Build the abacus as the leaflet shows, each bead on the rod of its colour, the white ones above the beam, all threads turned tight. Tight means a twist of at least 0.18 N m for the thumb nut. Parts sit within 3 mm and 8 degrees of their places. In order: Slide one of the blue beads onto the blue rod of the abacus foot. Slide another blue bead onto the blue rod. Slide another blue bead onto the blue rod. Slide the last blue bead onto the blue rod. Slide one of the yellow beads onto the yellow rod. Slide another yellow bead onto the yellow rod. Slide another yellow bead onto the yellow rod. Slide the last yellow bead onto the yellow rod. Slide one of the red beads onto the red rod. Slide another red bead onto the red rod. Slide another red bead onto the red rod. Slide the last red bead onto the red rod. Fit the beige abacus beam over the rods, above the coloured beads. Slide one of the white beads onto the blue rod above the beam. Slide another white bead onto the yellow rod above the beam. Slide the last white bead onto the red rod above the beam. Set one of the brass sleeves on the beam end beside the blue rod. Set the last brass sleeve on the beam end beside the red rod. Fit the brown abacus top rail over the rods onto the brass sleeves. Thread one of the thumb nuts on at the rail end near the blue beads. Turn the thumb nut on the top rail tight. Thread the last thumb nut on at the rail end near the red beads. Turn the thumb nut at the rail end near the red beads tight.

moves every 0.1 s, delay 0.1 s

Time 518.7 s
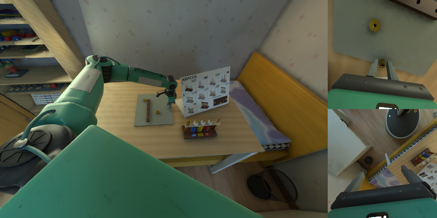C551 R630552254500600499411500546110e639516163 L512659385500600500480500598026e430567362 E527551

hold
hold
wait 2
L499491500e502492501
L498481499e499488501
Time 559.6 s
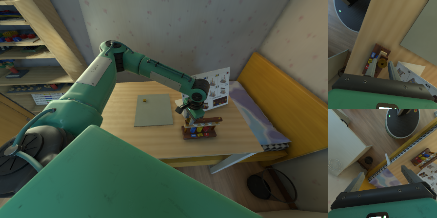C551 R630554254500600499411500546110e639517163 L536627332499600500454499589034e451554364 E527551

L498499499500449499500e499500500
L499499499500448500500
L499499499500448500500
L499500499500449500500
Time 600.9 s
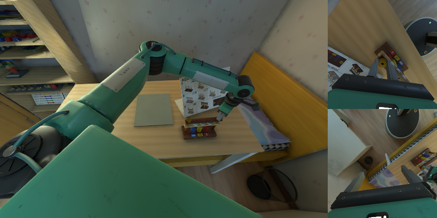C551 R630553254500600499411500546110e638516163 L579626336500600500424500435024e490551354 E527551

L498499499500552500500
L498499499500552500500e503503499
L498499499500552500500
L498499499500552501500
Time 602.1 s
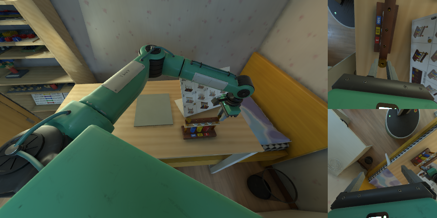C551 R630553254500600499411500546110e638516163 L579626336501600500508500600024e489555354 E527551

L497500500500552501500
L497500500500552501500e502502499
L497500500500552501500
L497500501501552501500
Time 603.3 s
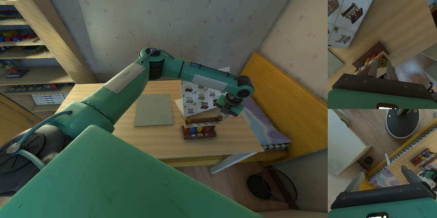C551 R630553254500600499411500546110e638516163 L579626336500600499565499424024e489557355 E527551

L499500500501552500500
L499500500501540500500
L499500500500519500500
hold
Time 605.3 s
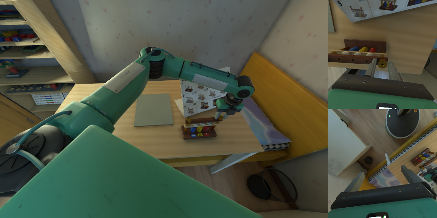C551 R630553254500600499411500546110e638516163 L579626336500600500600500507034e489556354 E527551

L498499500501448500500e501497499
L499499500501449500500
L499498499500449499500e502497499
L498499499500448499500
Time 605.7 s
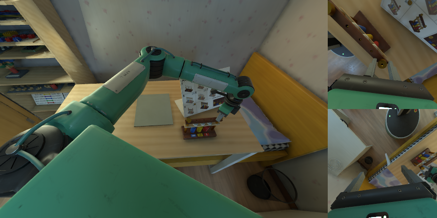C551 R630553254500600499411500546110e638516163 L579626336500600500566500576034e490556354 E527551

L498499500500448500500
L499499500500449500500e502500499
L499499500500449500500
L499499499501448500500e501497499
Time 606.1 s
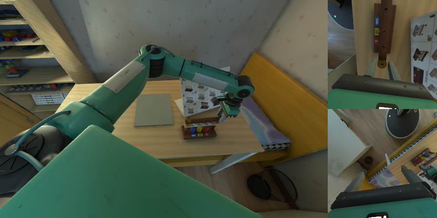C551 R630553254500600499411500546110e638516163 L579626336500600500493500600034e490555354 E527551

L498500499501448500500
L499498500500448499500
L499499500500448499500e502498499
L498499500500449500500
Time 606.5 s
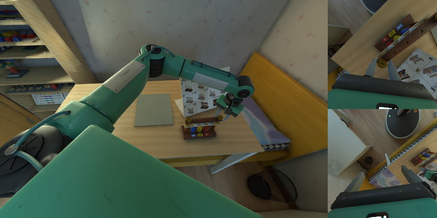C551 R630553254500600499411500546110e638516163 L579626336500600500424500565034e490554354 E527551

L498499499500449500500
L499499499500448499500e503498499
L499499499501448499500
L498498500501449500500
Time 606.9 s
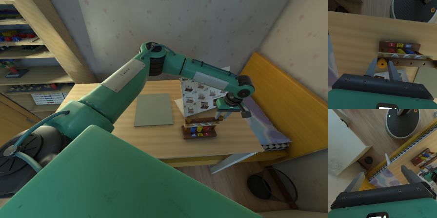C551 R630553254500600499411500546110e638516163 L579626336500600500400500492034e490553354 E527551

L498499500500449500500e502498499
L499499500500452499500
L499499499500470499500
L498499499500489500500
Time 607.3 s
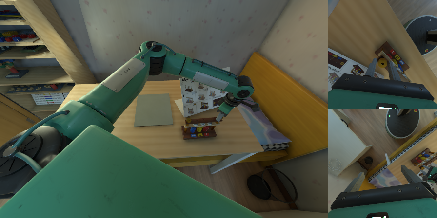C551 R630553254500600499411500546110e638516163 L579626336500600500430500429034e490552354 E527551

hold
L499499500500500500466
hold
hold
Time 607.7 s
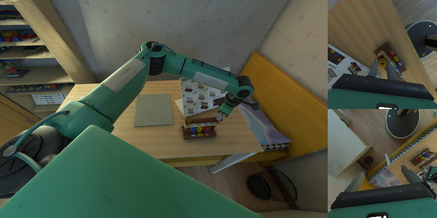C551 R630553254500600499411500546110e638516163 L579626336500600500433500426024e490552354 E527551

hold
L499499499500504500500
L499499499500522500500
L499499499500542500500e502502499
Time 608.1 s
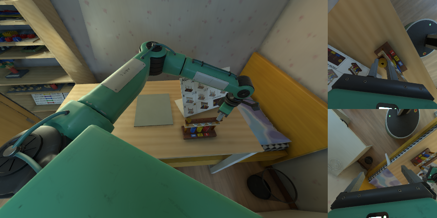C551 R630553254500600499411500546110e638516163 L579626336500600500428500430024e490552354 E527551

L499499499500550500500
L499500499500551500500e500503500
L498500499499552500500
L498500499499552500500
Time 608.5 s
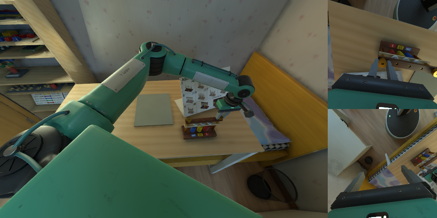C551 R630553254500600499411500546110e638516163 L579626336500600500400500498024e490552354 E527551

L498500499499552500500e500504500
L498500499500552501500
L497500499500551501500
L497500499500551501500e502502499
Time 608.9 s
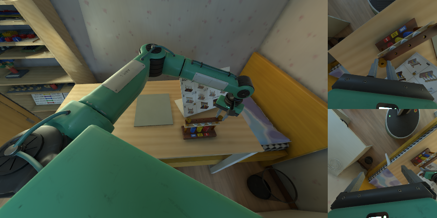C551 R630553254500600499411500546110e638516163 L579626336501600500428500569024e490554354 E527551

L497500499500552501500
L497500499500552501500
L497500500500552501500e503503499
L496500500500551501500
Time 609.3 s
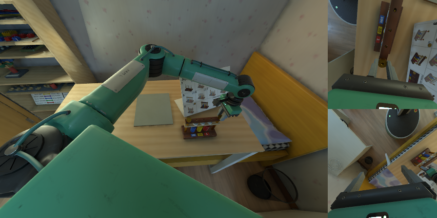C551 R630552254500600499411500546110e638515163 L579625336501600500498500600024e489554354 E527551

L496500500500551501500
L496500500500552501500e502502499
L497500501500552501500e502500499
L497500501501551501500
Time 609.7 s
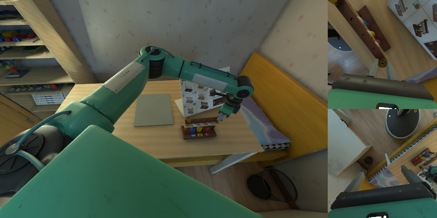C551 R630553254500600499411500546110e638516163 L579626336501600499570500572024e489556354 E527551

L497500501501551501500
L497500500500552501500e502502500
L497500501500552501500
L498500501500552501500e502501499
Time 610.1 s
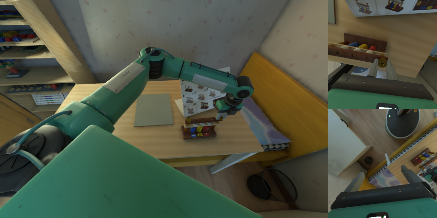C551 R630553254500600499411500546110e638516163 L579626336500600500600500502024e489556354 E527551

L498500501500551501500
L498500500501551501500
L498500500500552500500e502499500
L499500500500552500500
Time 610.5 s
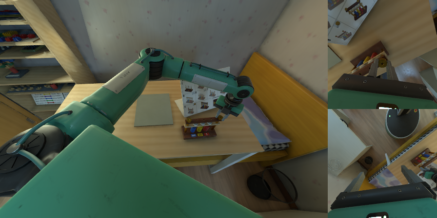C551 R630553254500600499411500546110e638516163 L579626336500600500572500431024e489557354 E527551

L499500500500552500500
L499500500500548500500
L499500500500530500500
hold
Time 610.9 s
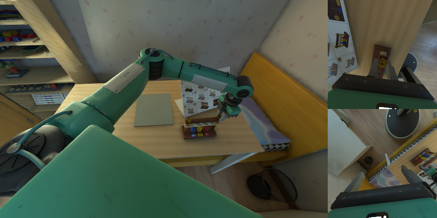C551 R630553254500600499411500546110e638516163 L579626336500600500509500400024e489558354 E527551

hold
hold
L499500499500500500510
hold
hold
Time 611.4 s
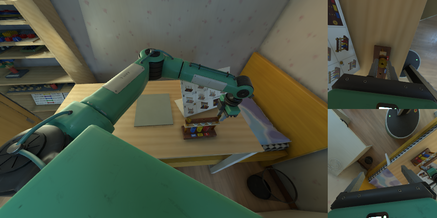C551 R630553254500600499411500546110e638516163 L579626336500600500504500400032e489558355 E527551

hold
L499498499501488500500e502495499
L499498499501467500500
L499499500500453500500
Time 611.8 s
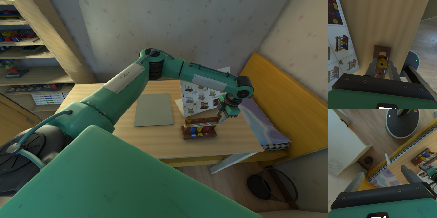C551 R630553254500600499411500546110e638516163 L579626336500600500512500401034e489557354 E527551

L499500500500449500500e501499500
L498499500500448500500
L498499500500448499500
L498499499500448499500e501501500
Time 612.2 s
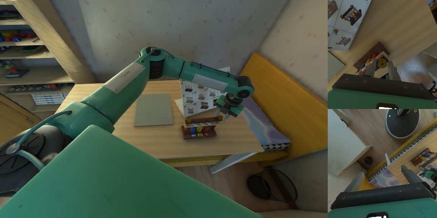C551 R630553254500600499411500546110e638516163 L579626336500600500576500435034e489557354 E527551

L499499499501449500500
L499499499501449500500e504499499
L499500500500448500500
L499499500500448500500e502499500
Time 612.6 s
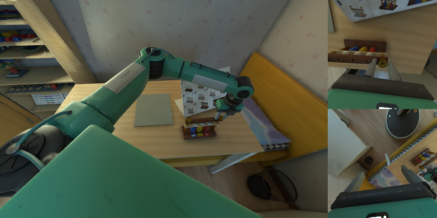C551 R630553254500600499411500546110e638516163 L579627336500600500600500507034e489556354 E527551

L498499500500448500500
Re500499503 L498499499500449500500e502497499
L498499499500449500500
L499498499501448500500
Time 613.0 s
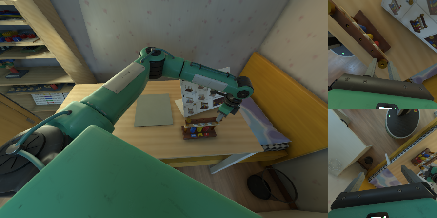C551 R630553254500600499411500546110e638516163 L579627336500600500565500576034e490556354 E527551

L499499500501448499500e503500499
L499499500500448499500
L498499500500449500500e502499499
L498499500500449500500
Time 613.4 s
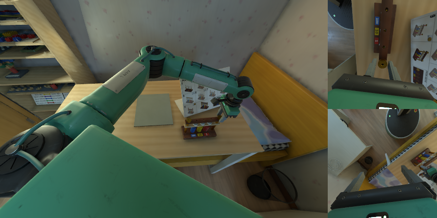C551 R630553254500600499411500546110e638516163 L579627336500600500492500600034e489555354 E527551

L499499499500448499500e502496499
L499499499500448499500
L499498500500448500500
L498499500500449500500e502499499
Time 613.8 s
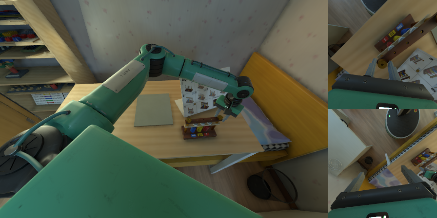C551 R630553254500600499411500546110e638516163 L579626336500600500424500565034e490554354 E527551

L498500499501449500500
L499499499501448500500
L499499499500448499500e503499499
L498499500500449499500
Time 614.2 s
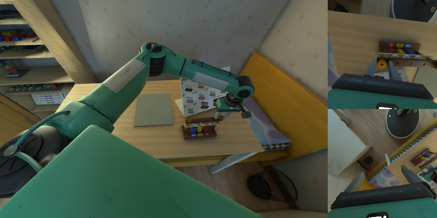C551 R630552254500600499411500546110e638516163 L579626336499600500400499492034e490553354 E527551

L498499500500449500500e501495499
L499499500500460500500
L499498500501481499500
L499499499500495500500
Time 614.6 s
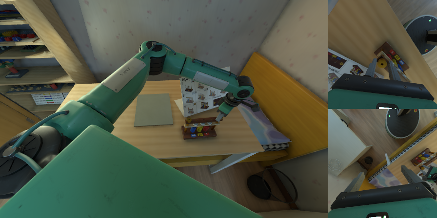C551 R630553254500600499411500546110e638516163 L579626336500600500430499429034e490551354 E527551

hold
L499499499500500500466
hold
L498499499
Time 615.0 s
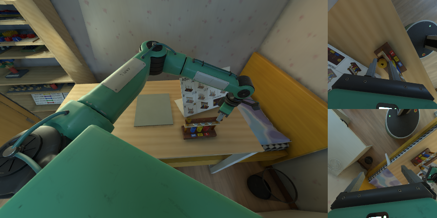C551 R630553254500600499411500546110e638516163 L579626336499600500433499426025e490551353 E527551

hold
L498499499500512499500
L498499499500533500500
L498499499500547500500
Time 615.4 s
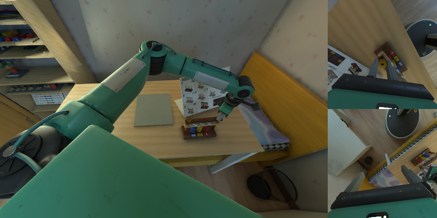C551 R630553254500600499411500546110e638516163 L579626336500600500428500430024e490551354 E527551

L498499499500552500500e500503500
L498499499500552500500
L498499499500552500500
L498499499500552500500e500504500
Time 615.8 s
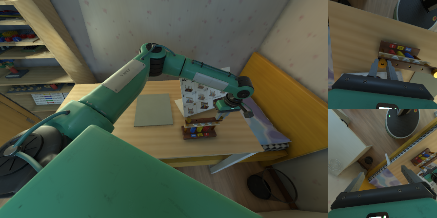C551 R630553254500600499411500546110e638516163 L579627336500600500400500497024e490553354 E527551

L498499500499552500500
L498499500499552501500e502503499
L497499500500552501500
L497499500500552500500e503500499
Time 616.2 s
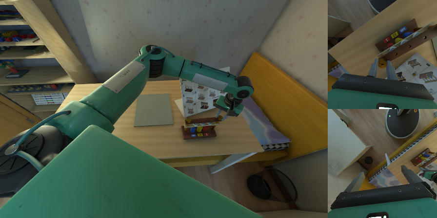C551 R630553254500600499411500546110e638516163 L579627336500600500428500569024e490555354 E527551

L497499500500551501500
L497499500500551501500
L497499500500552501500e503504499
L497499500500552501500
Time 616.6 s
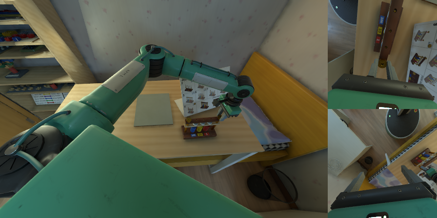C551 R630553254500600499411500546110e638515163 L579626336500600500498500600024e489555354 E527551

L497499500500551501500e501500499
L497499500500551501500
L497499500500552501500
L498499500500552501500e501501499
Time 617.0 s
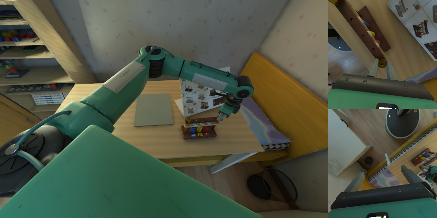C551 R630553254500600499411500546110e638516163 L579626336500600500569500573024e489556354 E527551

L498499500500552501500
L498499500500552501500
L498500500500551501500e502501499
L498500500500551501500
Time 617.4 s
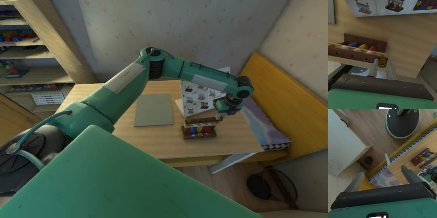C551 R630553254500600499411500546110e638516163 L579627336500600500600500502024e489557354 E527551

L498500500500552501500
L498500500500552501500e502501499
L498500500500551501500
L498500500500551501500
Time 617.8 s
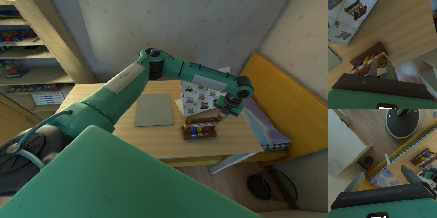C551 R630553254500600499411500546110e638516163 L579627336500600500572499431024e489557354 E527551

L498500500500552500500e503501499
L498500500500540500500
L498500500500519500500
L498500500500505500500
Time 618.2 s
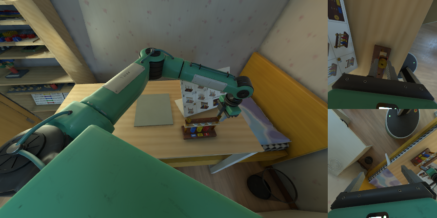C551 R630553254500600499411500546110e638516163 L579627336500600500510500400024e489557354 E527551

hold
hold
L498500500500500500510
hold
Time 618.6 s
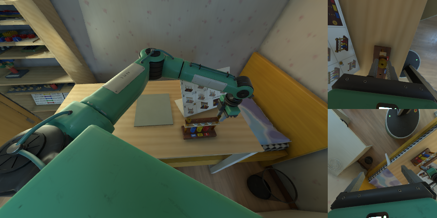C551 R630553254500600499411500546110e638516163 L579627336500600500505500400024e489557354 E527551

L499499499
hold
L499498499501488500500
L499499499501467500500e502499499
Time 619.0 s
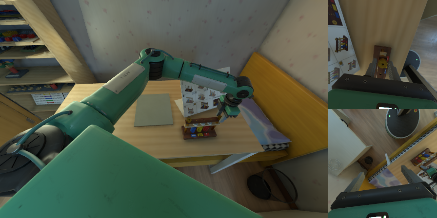C551 R630553254500600499411500546110e638516163 L579627336500600500505500400034e489558354 E527551

L499499499500453500500
L499499500500449500500e502499499
L498499500500448499500
L498499500500448499500
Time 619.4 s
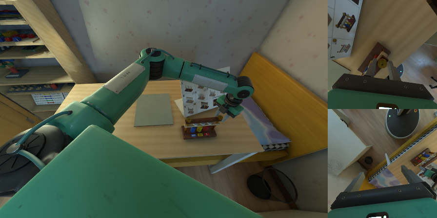C551 R630553254500600499411500546110e638516163 L579627336500600500562500421034e490557354 E527551

L498499499500449500500e502499500
L499499499500449500500
L499499499501448500500
L499499500500448500500e504500499
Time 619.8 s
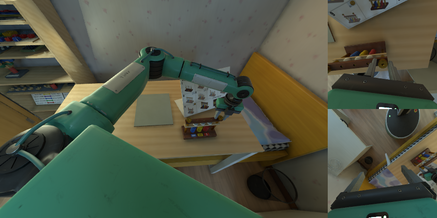C551 R630553254500600499411500546110e638516163 L579627336500600500599500488034e489557354 E527551

L499499500500449500500
L498499500500449500500e502499500
L498499499500448500500
L499499499501448500500e503498498
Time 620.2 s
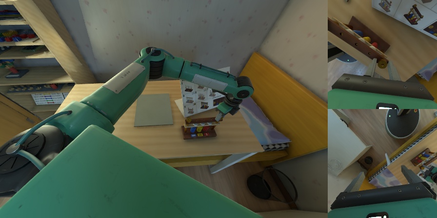C551 R630553254500600499411500546110e638516163 L579627336500600500579500562034e489556354 E527551

L499499499501448500500
L499498500500448499500e500498500
L498499500500449499500
L498500500500449500500
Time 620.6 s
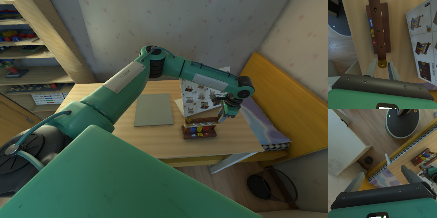C551 R630553254500600499411500546110e638516163 L579627336500600500511500599034e489555354 E527551

Re500501502 L498500499500448500500e503499499
L499499499500448500500
L499498499500449500500
L499498500501449499500e502496499
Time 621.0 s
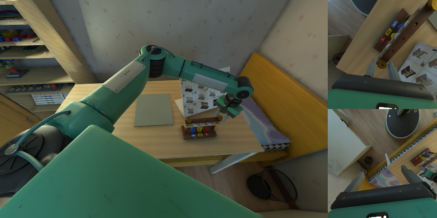C551 R630553254500600499411500546110e638516163 L579627336500600500438500578034e490555354 E527551

L498499500501448499500
L498499499500448500500
L498500500500448500500e502500499
L499499500500448499500
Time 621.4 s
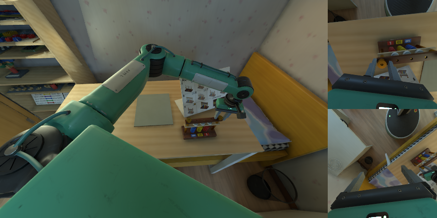C551 R630553254500600499411500546110e638516163 L579627336500600500401500512034e490554354 E527551

L499499499500449499500e502497499
L498499499500449500500
L499498500500460500500
L499498500500481500500
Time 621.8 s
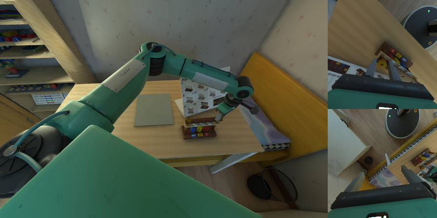C551 R630553254500600499411500546110e638516163 L579627336500600500421500438034e490552354 E527551

hold
hold
L499499500501500500466
hold
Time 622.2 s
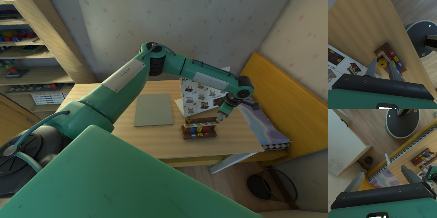C551 R630553254500600499411500546110e638516163 L579626336500600499433499426034e490552354 E527551

hold
hold
L498499499500512499500
L498499499500533500500e500502500
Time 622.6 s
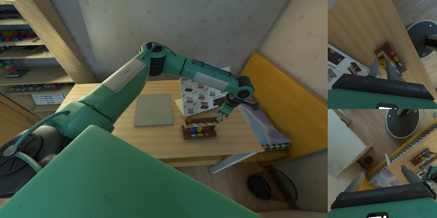C551 R630553254500600499411500546110e638516163 L579626336499600500433500426024e490552354 E527551

L498499499500547500500
L498499499499551500500e500502500
L498499499499551500500
L498500499500551501500
